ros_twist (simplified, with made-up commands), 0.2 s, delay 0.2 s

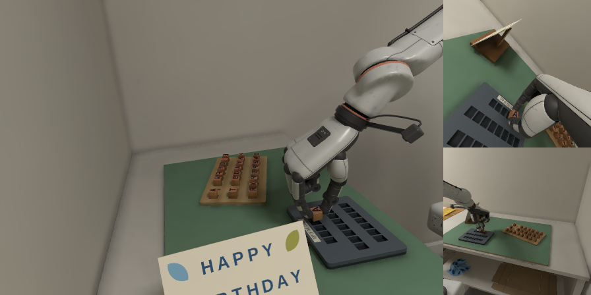R 557 -61 65, -12 -18 -98, 99 -15 -9, 6, tips 21 45 176, 23 81 178, 9 64 90, -14 60 80, -31 59 72. Base. Camera 890 456 431, -25 -91 -34, -95 30 -9

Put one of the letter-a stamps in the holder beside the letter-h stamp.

twist: {linear: {x: 0.012, y: 0.010, z: -0.010}, angular: {x: 0.00, y: 0.00, z: 0.00}}
gripper: {position: 0.000}
thumb: {thumb_x: 0.000, thumb_y: 0.000, thumb_z: 0.000}
index: {index_x: 0.000, index_y: 0.000, index_z: 0.000}
middle: {middle_x: 0.000, middle_y: 0.000, middle_z: 0.000}
ring: {ring_x: 0.000, ring_y: 0.000, ring_z: 0.000}
little: {little_x: 0.000, little_y: 0.000, little_z: 0.000}
cmd_vel: {linear: {x: 0.000, y: 0.000}, angular: {z: 0.00}}
